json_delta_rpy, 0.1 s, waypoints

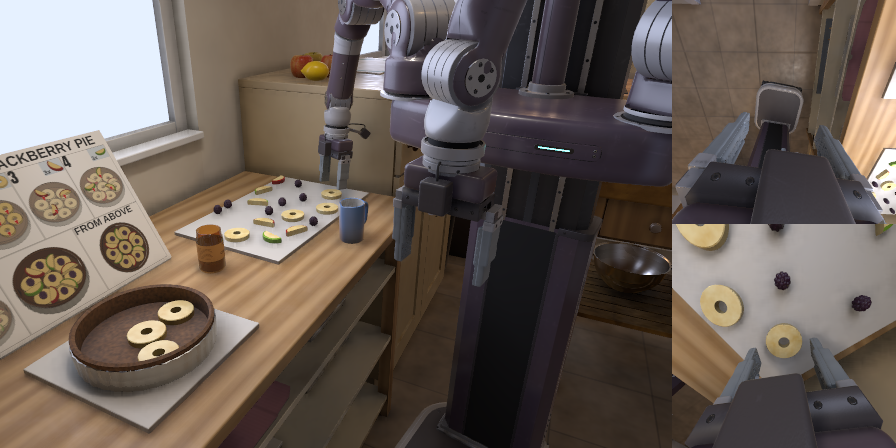R -170 -543 55, 8 -2 -100, -31 -95 0, 72. L 349 2 213, 0 0 -100, 0 -100 0, 94. Base. Camera 849 201 502, -74 -53 -42, -59 81 0

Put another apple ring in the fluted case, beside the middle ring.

{"right": {"position": {"x": 0.9, "y": -0.2, "z": -3.0}, "rotation": {"roll": -0.2, "pitch": 0.2, "yaw": 0.6}}, "left": {"position": {"x": 0.3, "y": 0.0, "z": -0.1}, "rotation": {"roll": -0.1, "pitch": 0.0, "yaw": 0.0}}, "base": {"forward": 0.1, "left": -0.1, "turn_left": 0.1}}
